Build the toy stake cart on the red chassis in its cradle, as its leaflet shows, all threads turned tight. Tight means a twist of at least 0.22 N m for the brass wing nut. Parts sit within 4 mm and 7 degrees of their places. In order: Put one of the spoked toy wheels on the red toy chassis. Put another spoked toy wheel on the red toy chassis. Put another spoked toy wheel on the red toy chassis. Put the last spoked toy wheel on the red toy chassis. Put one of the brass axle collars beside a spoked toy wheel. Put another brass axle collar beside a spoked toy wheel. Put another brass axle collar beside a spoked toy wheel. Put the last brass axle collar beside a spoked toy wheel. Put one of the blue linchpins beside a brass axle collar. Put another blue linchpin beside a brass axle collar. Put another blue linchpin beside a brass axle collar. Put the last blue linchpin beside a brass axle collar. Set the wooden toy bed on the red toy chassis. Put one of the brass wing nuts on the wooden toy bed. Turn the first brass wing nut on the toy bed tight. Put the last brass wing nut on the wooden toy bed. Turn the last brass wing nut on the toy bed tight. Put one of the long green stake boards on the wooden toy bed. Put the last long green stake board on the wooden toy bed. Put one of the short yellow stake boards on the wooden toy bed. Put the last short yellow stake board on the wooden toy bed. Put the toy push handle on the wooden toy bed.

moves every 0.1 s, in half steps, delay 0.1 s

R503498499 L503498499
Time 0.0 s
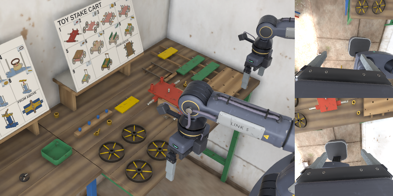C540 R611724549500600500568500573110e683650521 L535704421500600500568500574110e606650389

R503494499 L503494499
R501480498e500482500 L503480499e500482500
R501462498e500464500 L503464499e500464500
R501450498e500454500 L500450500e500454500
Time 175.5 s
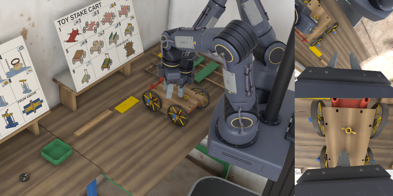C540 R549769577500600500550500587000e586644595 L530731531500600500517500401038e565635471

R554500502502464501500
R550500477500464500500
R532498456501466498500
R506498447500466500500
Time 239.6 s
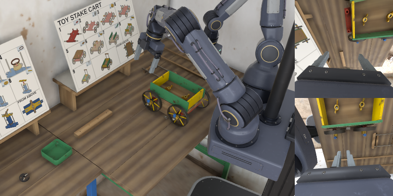C540 R576751609500600500423500563017e627635617 L508741590472595489556507418096e535654523

R537484606 L530528595500560536500e527518569
R539486607 L531534600500560536500e529526569
R536486604 L531542598498560535500
R531488592 L530554595498558535500
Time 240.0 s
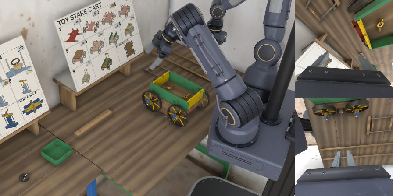C540 R584749632500600500423500563017e637634617 L514748611447585506513515402096e541658538

R526488571 L529560593499554532500
R517492548 L526568588500550530500
R511494529 L525572585501548528500
R504498512 L525574581499546527500e528570565
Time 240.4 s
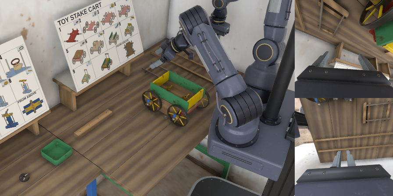C540 R589747646500600500422500563017e639635617 L521762631436571528472511405096e549667554

R501498503 L523574578499544527500
L521566567500538523500
R501498496 L516550552500528517500
L511536536500520511500
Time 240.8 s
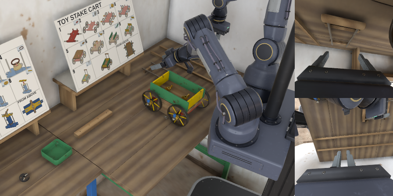C540 R589747647500600500423500563017e639634618 L525775645435562544446503416096e555682566

L505522521502512507500
L501510509
L499502502501502503500
hold
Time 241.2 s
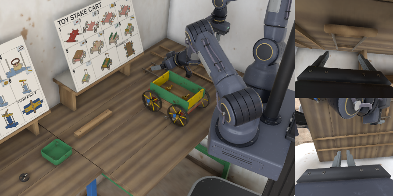C540 R589747647500600500423500563017e639634618 L527781651436558551437500422096e558688570

hold
hold
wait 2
R499498496 L498496495
R498498493 L498496493
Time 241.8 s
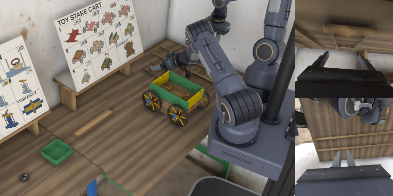C540 R589747647500600500423500563017e639634618 L527781651436557551437500422096e558688570

hold
hold
hold
L499508496
L500518494
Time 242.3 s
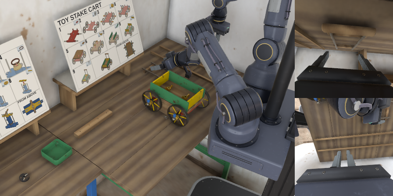C540 R589747646500600500423500563017e639634618 L526781651436557551437500422096e558688569

L498530493
L498534493
L501532492
L501524492
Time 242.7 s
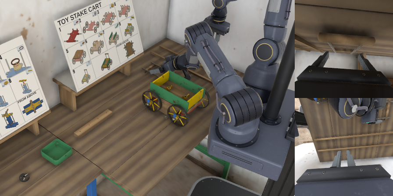C540 R589747646500600500423500563017e639634618 L526786650436557551437500422096e558692571

L500514494
L499510496500500500460
L501504498500500500460
L501500498500500500460
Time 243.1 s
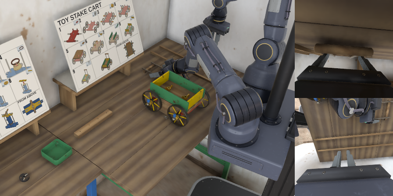C540 R589747646500600500423500563017e639634618 L526791649436557551437500422096e558695571

L501498496500500500460
L501498496500500500490
L501498498500500500490
L501496498500500500490
L501486498
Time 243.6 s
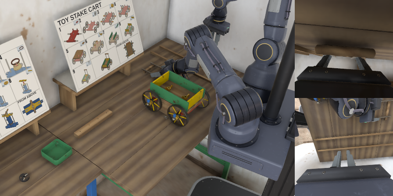C540 R589747646500600500423500563017e639634618 L526791649436557551437500422078e558695572

L501470498e493480491
L501450498503498499500
L499430496503496497500
L501410496506492496500
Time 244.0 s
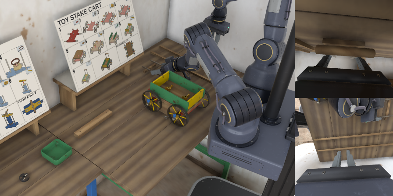C540 R589747646500600500423500563017e639635618 L526785649436557551438500422078e557691570

L500396494509488493500
L500384494512486491500
L500384494510486491500e493432459
L499388491512482489500e493440459
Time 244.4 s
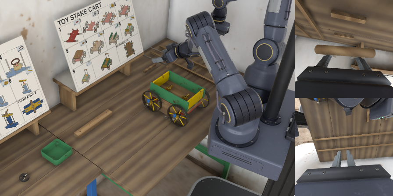C540 R589747646500600500423500563017e639635618 L526765648435557550444508418078e557676564

L496384486517476487500e494442458
L498392476524468481500
R499500497499500502513 L499404468530460475500
R480504491494502504500 L496426463535456472500
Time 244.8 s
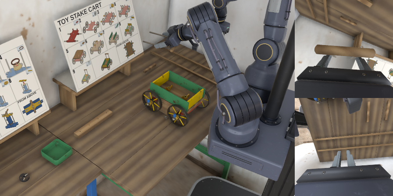C540 R589747646500600500423500563017e639635618 L525742646433558546460523412078e555663555

R455508484490504509500 L496446458538452471500
R425512478484504516500 L495470454538452471500
R404516473479506522500 L497480454538452469500
R392518469476508526500 L497490454536452470500
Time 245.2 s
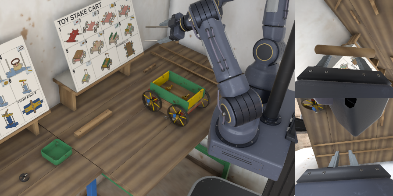C540 R580749644494600493424500565030e634636621 L525730638431561539498552415078e555655547

R387520467474508525500 L496492452536450470500
R384518468474508527500 L498494453537450468500
R386518468476506527500 L499494455537452468500
R382516467474508527500 L499492453538452469500
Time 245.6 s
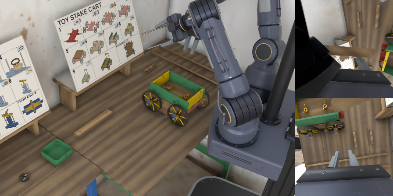C540 R557753638476594476428499569030e623642631 L524729629433567532538568437078e554651541

R385516466474508527500 L498492453538452471500e485484463
R390516470476508526500 L499494455536452470500e484486462
R395514472477508524500 L499494455536452470500
R411510475480506521500 L501494456538452471500
